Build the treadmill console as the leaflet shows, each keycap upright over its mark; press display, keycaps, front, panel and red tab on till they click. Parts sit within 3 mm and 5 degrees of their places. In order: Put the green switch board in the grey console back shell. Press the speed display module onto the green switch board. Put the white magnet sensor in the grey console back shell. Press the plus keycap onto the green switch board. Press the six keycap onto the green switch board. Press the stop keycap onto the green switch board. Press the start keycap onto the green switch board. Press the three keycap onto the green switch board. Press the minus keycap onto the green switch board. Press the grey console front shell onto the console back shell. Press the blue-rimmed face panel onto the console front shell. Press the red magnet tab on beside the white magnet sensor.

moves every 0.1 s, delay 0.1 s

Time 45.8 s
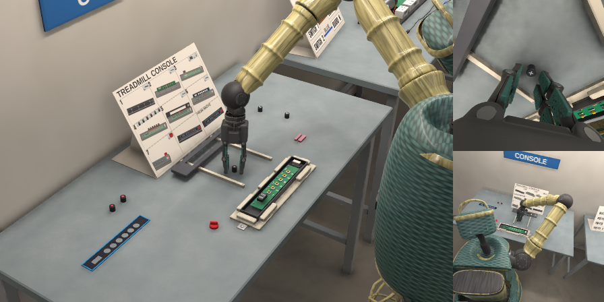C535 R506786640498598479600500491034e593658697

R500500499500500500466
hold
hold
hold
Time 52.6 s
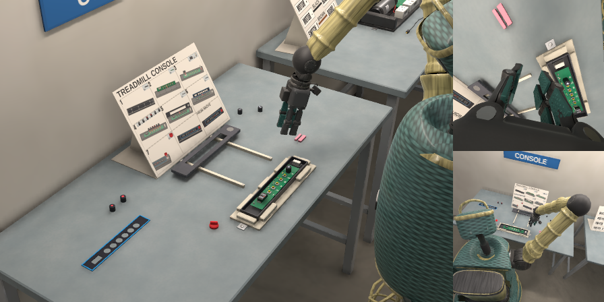C535 R549764666479598497511499401034e642619674

R503499540501535499500
R503500540501535499500
R503500540501536500500
R503501539501536500500e469493476
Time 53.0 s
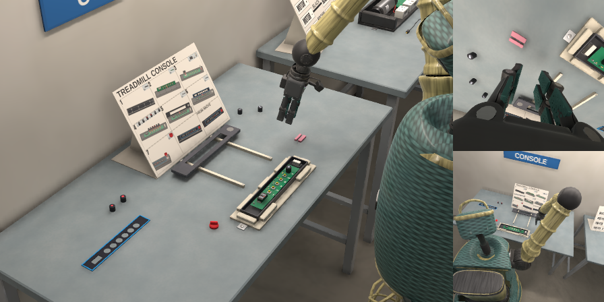C535 R550763684481598508459499409034e634613661

R503502539501535500500e467497480
R502503540501535499500e464500482
R502503539501535499500e464503485
R503504539501534500500
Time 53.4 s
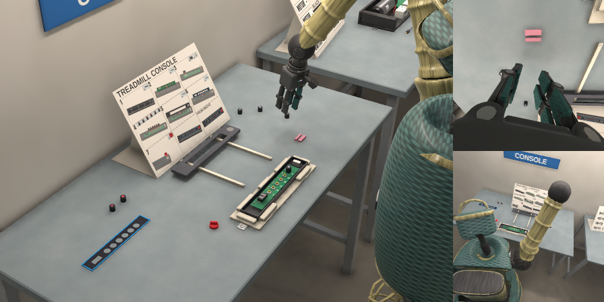C535 R552764701488598516418499443034e621611654

R504507539501531500500
R503509537501527499500
R502510533501521499500
R502511528501516500500
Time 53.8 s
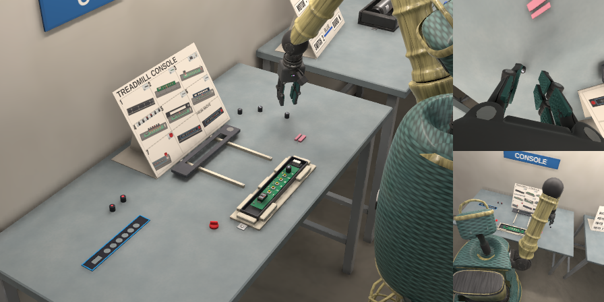C535 R553767718496598520401500484034e607615652

R502511521501510500500
R502511515501505500500
R501509508
R501506504
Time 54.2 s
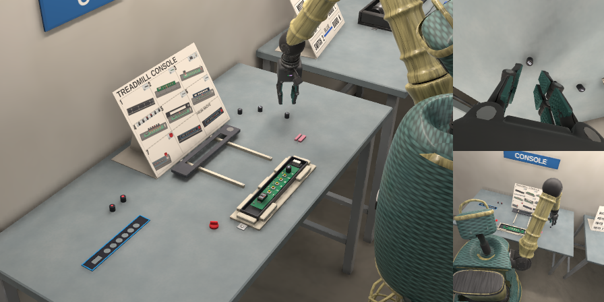C535 R554773727499598521400500497034e600620657

R501503502
R500502500
hold
hold
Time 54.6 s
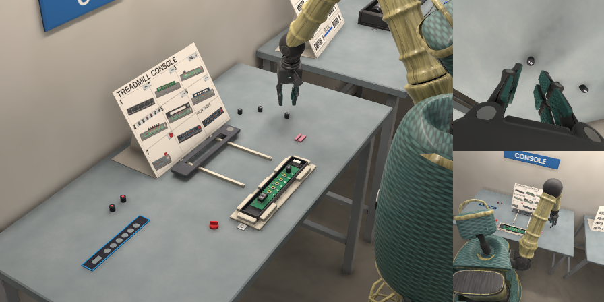C535 R554774728499598521400500497034e599621658

hold
R500500500
R500502500500501500500
R502509501500506500500
R503516501500511500500
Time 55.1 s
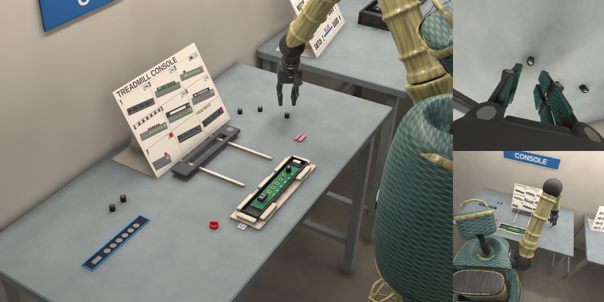C535 R554774728499598521400500498034e599622658

R503520501499510500500
R502520501499507500500
R502515501
R501510499
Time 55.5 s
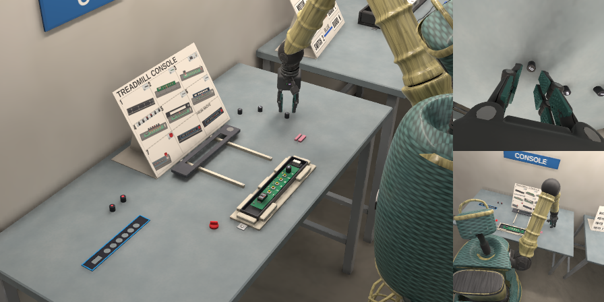C535 R555783728502598520401500511034e591626660

R500504499
R499501499
hold
hold
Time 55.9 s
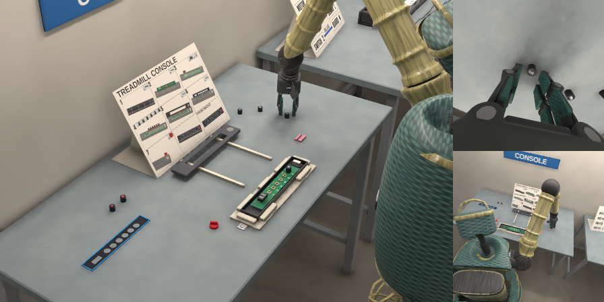C535 R555785728502598520401500512034e590628661

R501499500501500499466
hold
R500499499500500500500
hold
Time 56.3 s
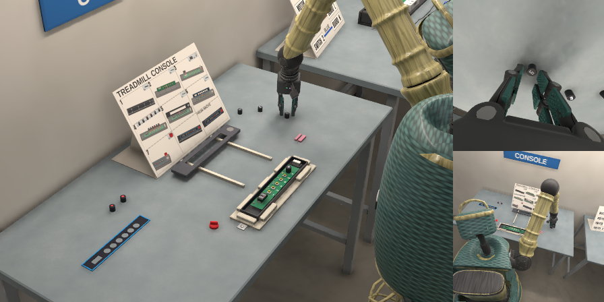C535 R556785728503598521401500512018e589628660

hold
hold
hold
hold
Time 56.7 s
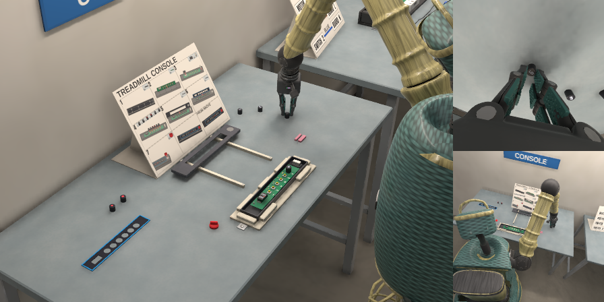C535 R556785728502598520401500512016e589628661

R500497500
R500493499
R500486496500499500500
R499479493500497500500e515487491
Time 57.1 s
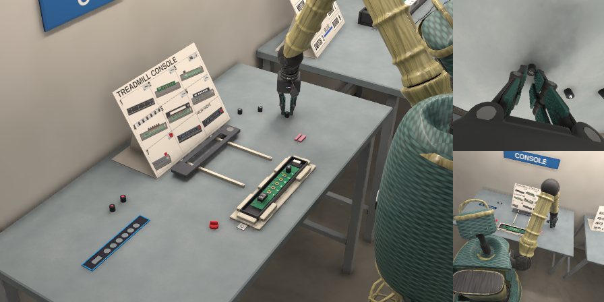C535 R556784728502598520401500512016e590627660

R498473487500492500500e521482488
R498471480500486499500e526479486
R497473473500480499500e531479487
R496477469499475500500e535481490
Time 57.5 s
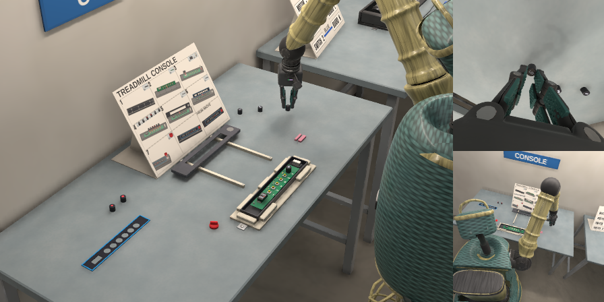C535 R555773723500598521400500499016e598620655

R496483465499470500500e538484496
R496488463499467500500
R496492463499465500500
R496494463499465500500
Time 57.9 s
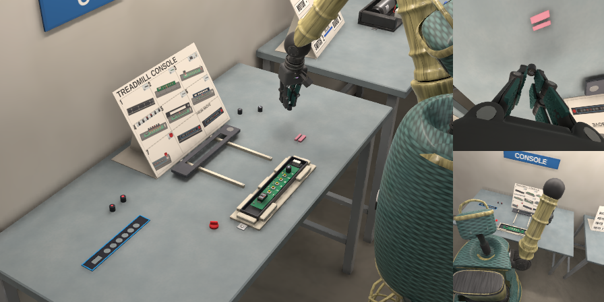C535 R553765708492598519410501457016e614613651

R495496463499465500500
R495497462499465500500
R496498462499465500500
R496498463499464500500e534510531
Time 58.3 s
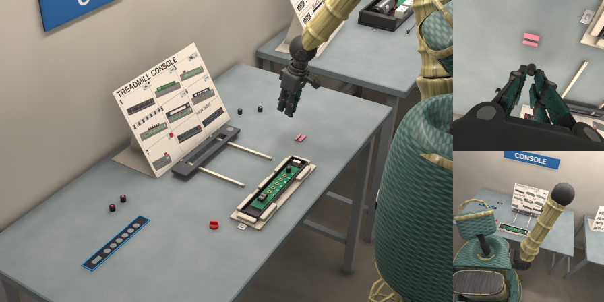C535 R551763692484598512445501417016e628611657

R496499463499464500500
R496500463498465500500
R496500462498465500500
R496500462499465500500
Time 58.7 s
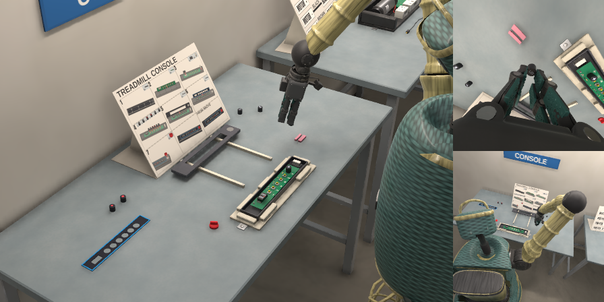C535 R549763675480598502496501400016e640616669

R496501462499465500500e510524536
R496502462499465500500e505527537
R497503463499465500500
R497503462498465500500
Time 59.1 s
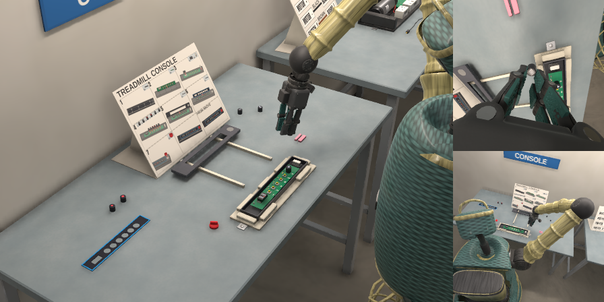C535 R547763659482598492547501412016e644625683

R496504461498465500500
R496505462499466500500
R496507462499469500500
R496508462499473499500e468516511
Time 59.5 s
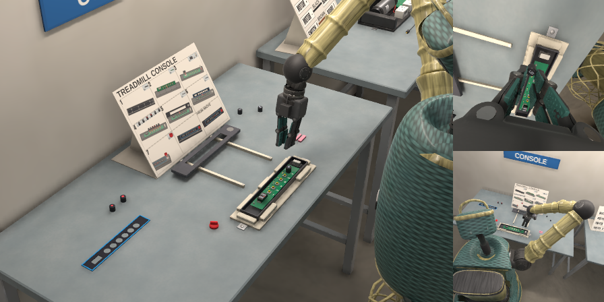C535 R546765642489598484586501448016e638635693

R497510466499478499500e467512505
R497512471499484500500e469507499
R498513477499491500500e474504496
R499512483499495500500e479502495
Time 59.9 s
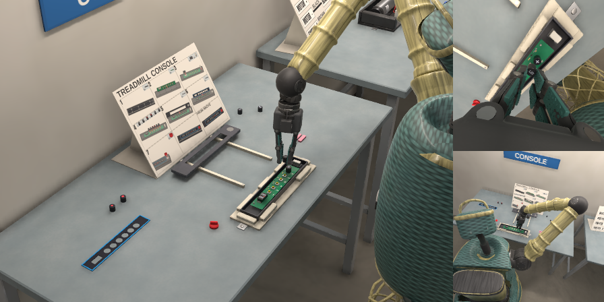C535 R544769627496598481598500480016e624639694

R499510489
R500507495
R500505498
hold
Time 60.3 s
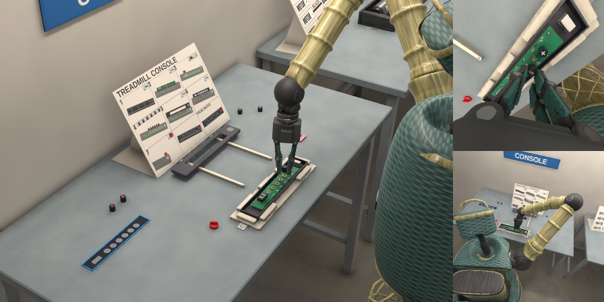C535 R544773622497598480599500485016e616639692

R500501500
hold
hold
hold
R501501502
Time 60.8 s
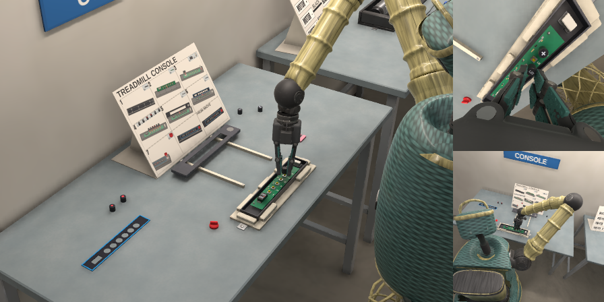C535 R544774622497598480599500485016e616639692

R502503505
R502504506
R501505505
R500505502
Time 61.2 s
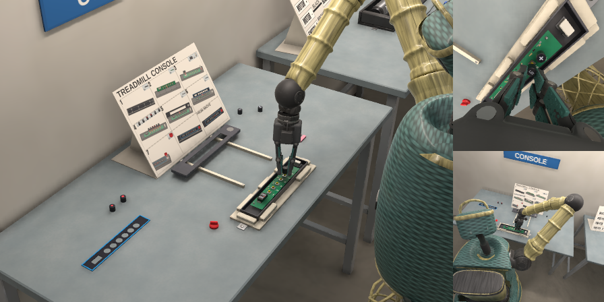C535 R544775624497598480599500485016e617640693

R500504500
R500504499
R500505499
R500505500
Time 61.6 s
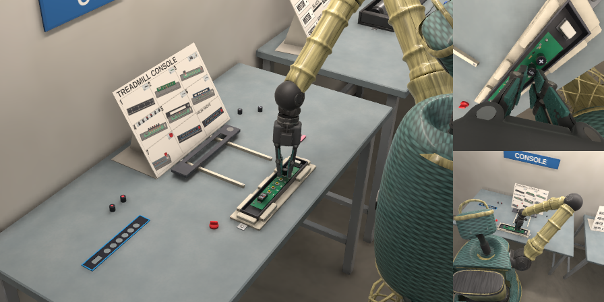C535 R544777624497598480599500485016e615640693

R500505500
R501505500
R501506500
R500506500499500500500
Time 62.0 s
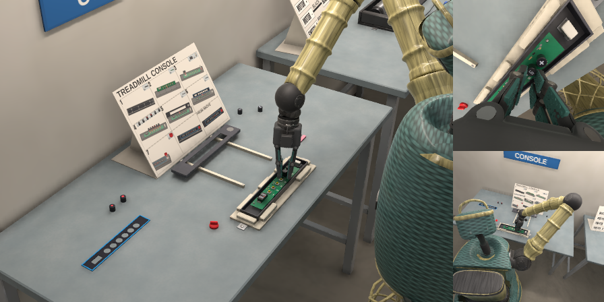C535 R544779625497598480599500485016e614640692

hold
R500503500
R500501500
hold
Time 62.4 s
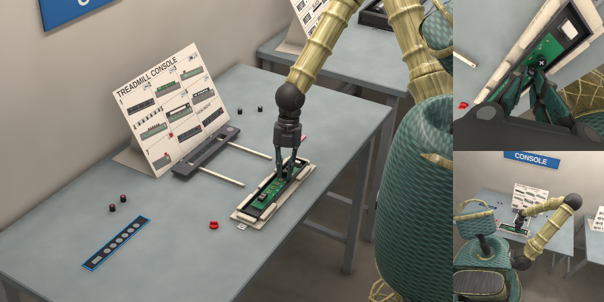C535 R544779625497598480599500485016e614641693

hold
R500501499500500500513
R500500499
hold
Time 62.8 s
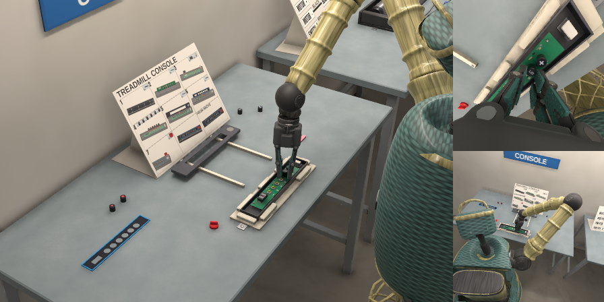C535 R545779625497598480599500485024e614641693

hold
hold
hold
R500497500500500500505
R499493499
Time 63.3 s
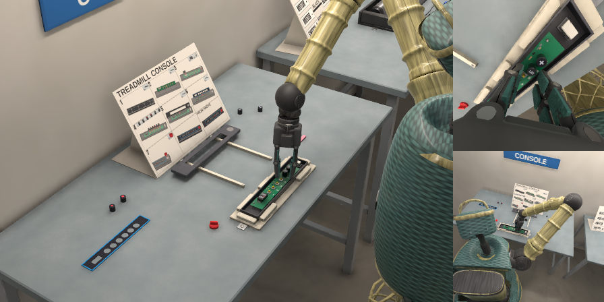C535 R545779625497598479599500484029e615641693

R495488498
R489485498
R479482496500501500500
R469480494499502500500e491502498
